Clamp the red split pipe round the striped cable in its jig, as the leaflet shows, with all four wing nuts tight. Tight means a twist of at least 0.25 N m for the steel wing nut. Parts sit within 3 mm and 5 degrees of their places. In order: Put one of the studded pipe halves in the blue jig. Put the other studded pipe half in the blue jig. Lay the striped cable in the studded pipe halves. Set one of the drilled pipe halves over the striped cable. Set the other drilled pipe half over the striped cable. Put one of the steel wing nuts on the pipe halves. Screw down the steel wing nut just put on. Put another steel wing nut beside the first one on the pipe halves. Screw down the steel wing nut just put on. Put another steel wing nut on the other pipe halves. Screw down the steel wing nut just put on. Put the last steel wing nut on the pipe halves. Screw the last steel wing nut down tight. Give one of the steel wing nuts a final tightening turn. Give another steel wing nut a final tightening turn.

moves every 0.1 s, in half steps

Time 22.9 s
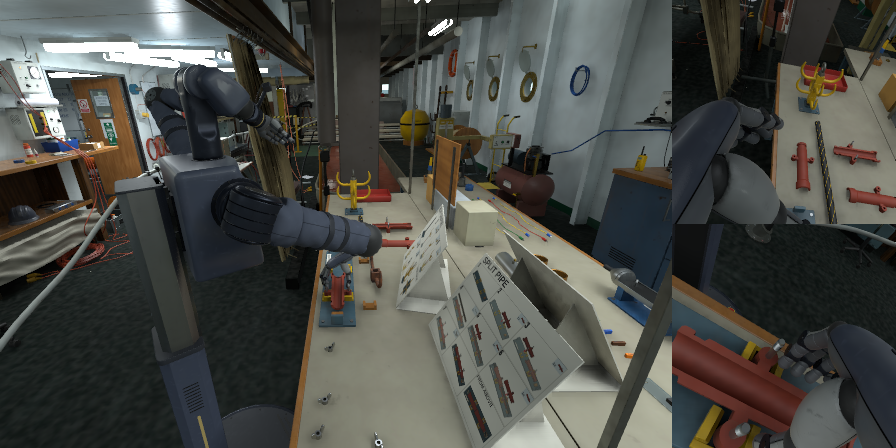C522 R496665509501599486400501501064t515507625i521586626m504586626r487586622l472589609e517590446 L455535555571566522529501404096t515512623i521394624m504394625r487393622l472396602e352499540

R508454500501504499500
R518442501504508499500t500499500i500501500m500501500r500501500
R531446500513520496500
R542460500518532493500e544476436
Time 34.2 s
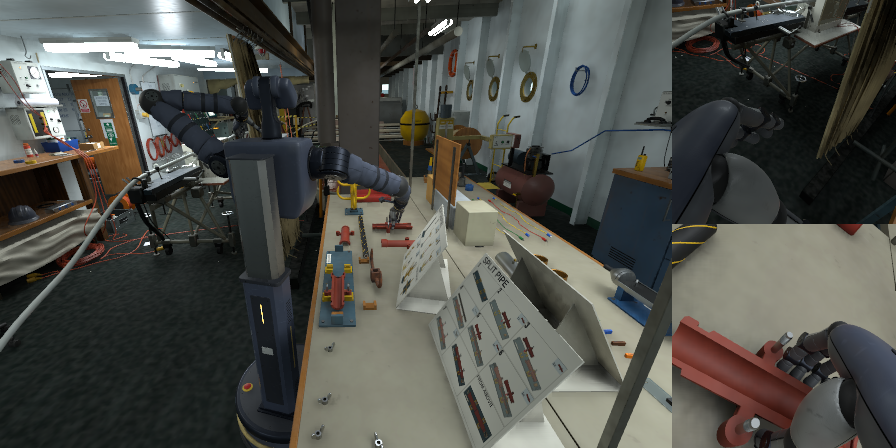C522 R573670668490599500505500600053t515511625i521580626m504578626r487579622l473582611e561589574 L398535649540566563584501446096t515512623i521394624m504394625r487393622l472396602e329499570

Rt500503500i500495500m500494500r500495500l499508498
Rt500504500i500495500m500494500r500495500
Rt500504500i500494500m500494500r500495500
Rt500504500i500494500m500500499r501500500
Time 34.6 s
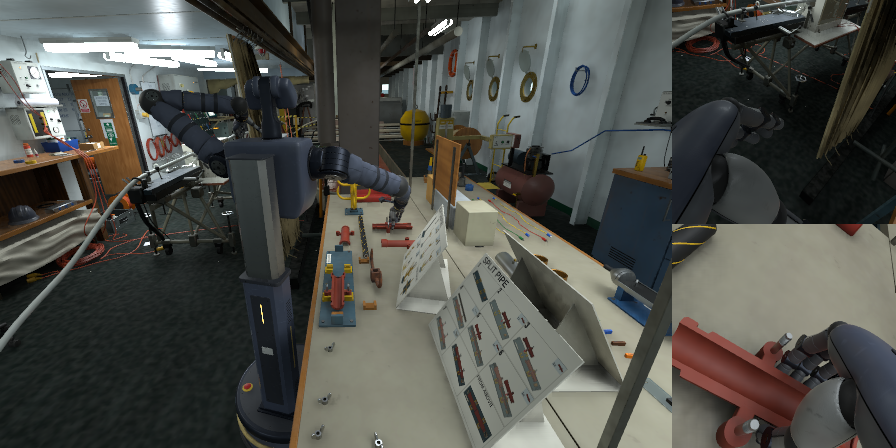C522 R573670668490599500505500600044t515515625i521575626m504574626r487574622l472590609e561589574 L398535649540566563584501446096t515512623i521394624m504394625r487393622l472396602e329499570

Rt500505500i500494500r500501500
Rt500505499i500499499
Rt500501500i500497500m500499500r500499500
Rt501511498i500491498m501496499
Rt502521495i500484496m501492498r500497499l500499500
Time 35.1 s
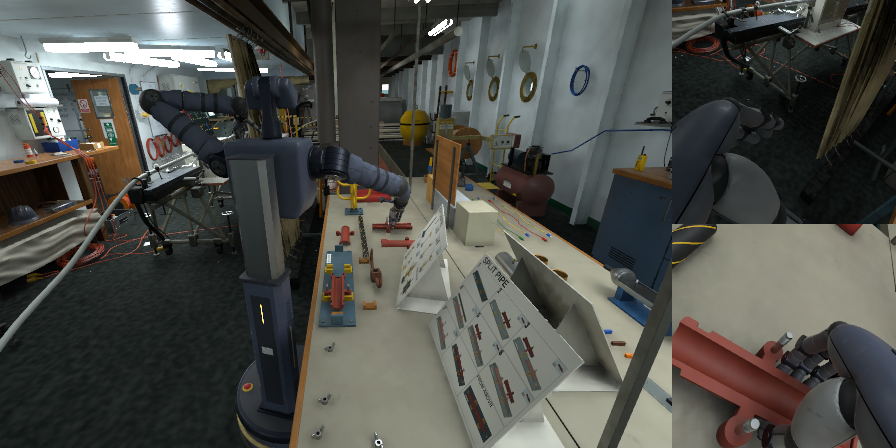C522 R573670668490599500505500600042t515518625i521574626m504575625r488575622l472590609e561589574 L398535649540566563584501446096t515512623i521394624m504394625r487393622l472396602e329499570

Rt503530492i500480495m501490498r500495499
Rm500491498l500499500
Rm500491498l500498501
Ri499480495
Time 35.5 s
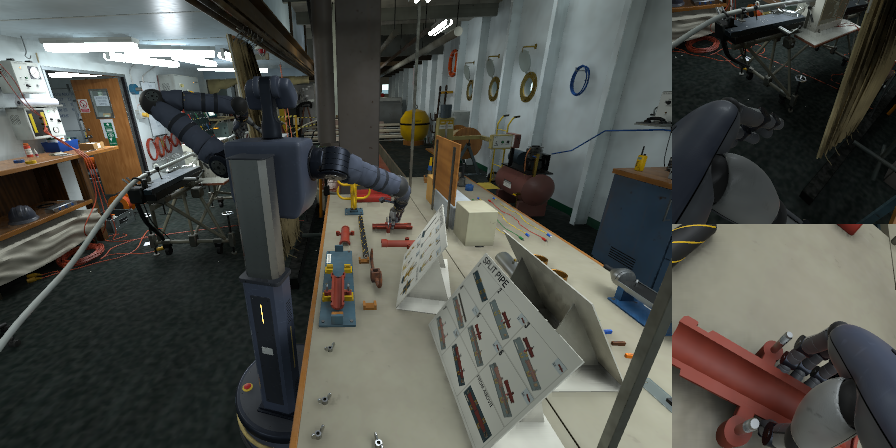C522 R573671668490599500505500600039t515520624i522573626m504573625r487574621l472589609e561589574 L399535649540566563584501446096t515512623i521394624m504394625r487393622l472396602e329499570

hold
Rl500501500
R500490500
R501476499501500501500
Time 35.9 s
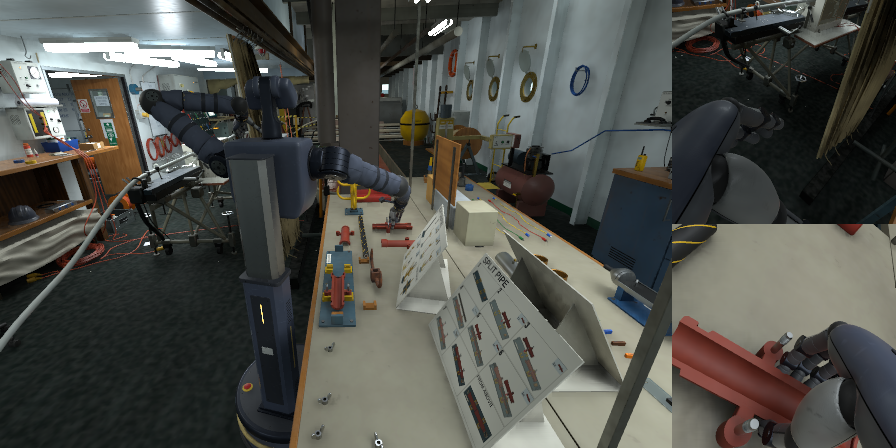C522 R573671668490599500504501600039t515519624i521573626m504573625r487574621l472588610e561589574 L399535650540566563584501446096t515512623i521394624m504394625r487393622l472396602e329499570

R496454493506494500500
R484430479513486499500
R465430451520476500500e554464418
R445442419521466501500
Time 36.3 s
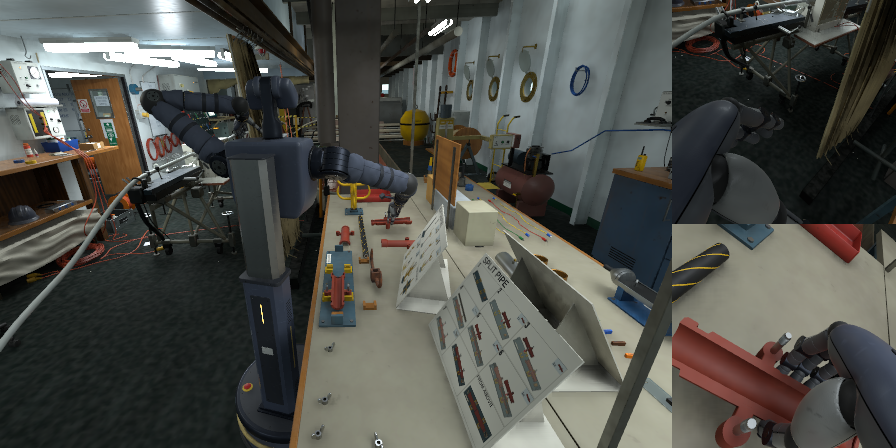C522 R570661663490599507494492600039t516519625i521572626m504573625r487573621l472588610e570584562 L399535650540567563584501446096t515512623i521394624m504394625r487393622l472396602e329499570

R431462400520460503500
R426478395517458503500
R426488395511458503500
R425490397504456501500
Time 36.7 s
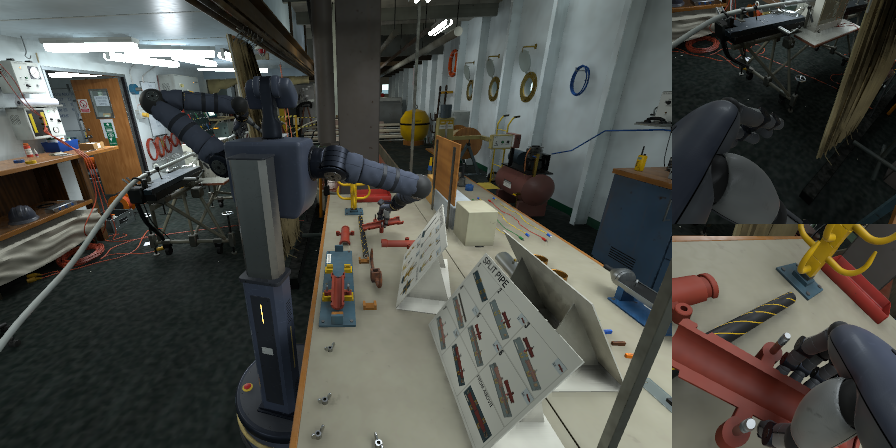C522 R555656641486598515465480591038t516519625i521572626m504572625r487573621l472588610e576581540 L399535649540566563584501446096t515512623i521394624m504394625r487393622l472396602e329499570

R424490395500456500500
R421490395496456499500t501530491i499482495e508472455
R419492394492454494500e507470467
R421492395489454492500e506472475
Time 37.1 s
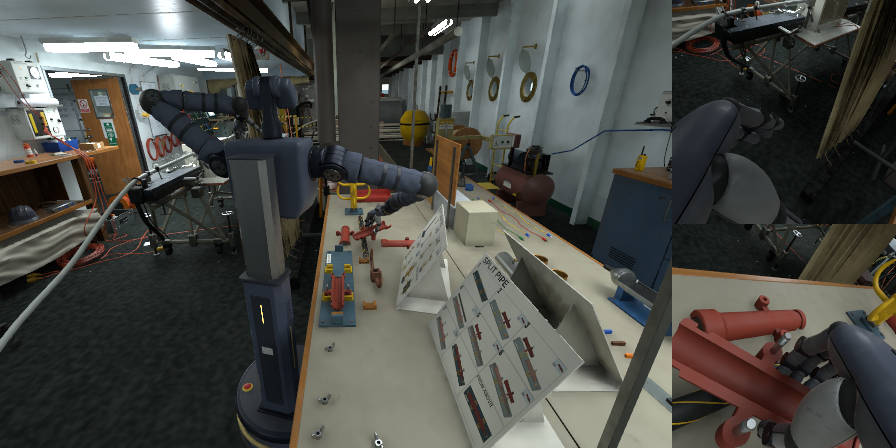C522 R538656618485599508436484575038t515519624i521572626m504572625r487573621l472588610e577576529 L399535649540566563584501446096t515512623i521394624m504394625r487393622l472396602e329499570

R421492395489454489500e504474479
R421492395487454487500e503478483
R419492394489456489500e500486486
R419492394492456492500e499492490
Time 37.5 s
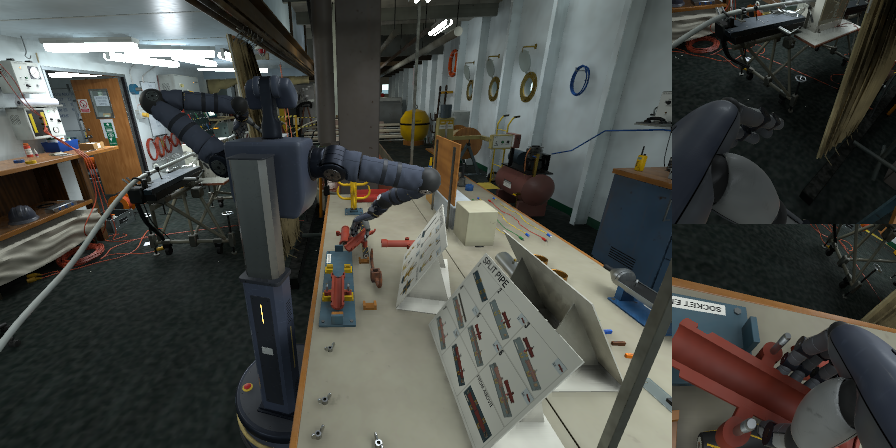C522 R521656594494600496413497550038t515519624i521572626m504572625r487573621l472588610e578571525 L399535649540566563584501446096t515512623i521394624m504394625r487393622l472396602e329499570

R421494393494456494500e499494493
R422494394496456499500
R425494397496458501500
R429498401496460501500
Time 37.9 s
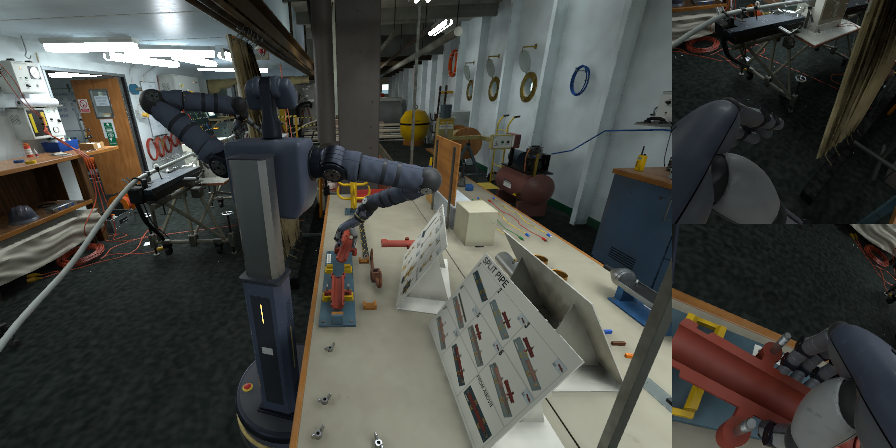C522 R505656571499600492402500519038t515519624i521572626m504572625r487573621l472588610e578571523 L399535649540566563584501446096t515512623i521394624m504394625r487393622l472396602e329499570

R443504424499468501500
R466512458499482501500
R487512484499492501500
hold
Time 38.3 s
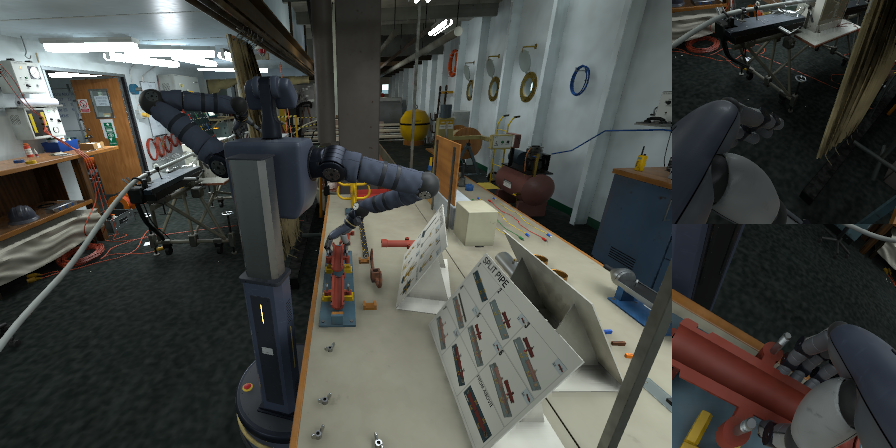C522 R497659560500600491400500503038t515519624i521572626m504572625r487573621l472588610e577576524 L398535649540566563584501446096t515512623i521394624m504394625r487393622l472396602e329499570

R499496499
hold
hold
hold
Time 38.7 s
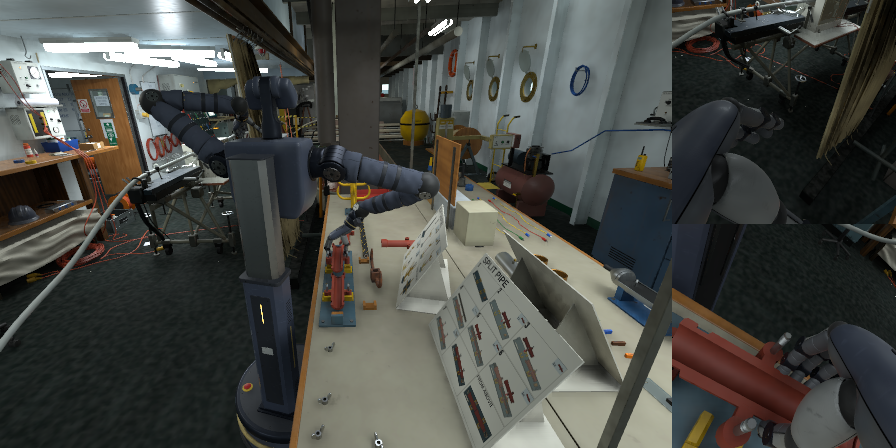C522 R496659559499600491400499503038t515519624i521572626m504572625r487573621l472588610e577576524 L399535649540566563584501446096t515512623i521394624m504394625r487393622l472396602e329499570

hold
R500492500
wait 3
R500496500497500500500
R501500499496498499500
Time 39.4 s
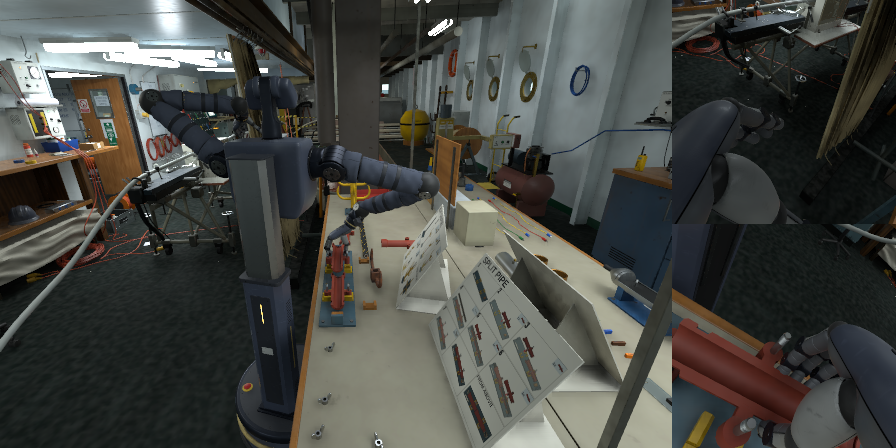C522 R497659559499599490400499503038t515519624i521572626m504572625r487573621l472588610e577576524 L399535649540566563584501446096t515512623i521394624m504394625r487393622l472396602e329499570

R500504497496498499500
R499504496494498500500
R500504497
R500504500499498499500
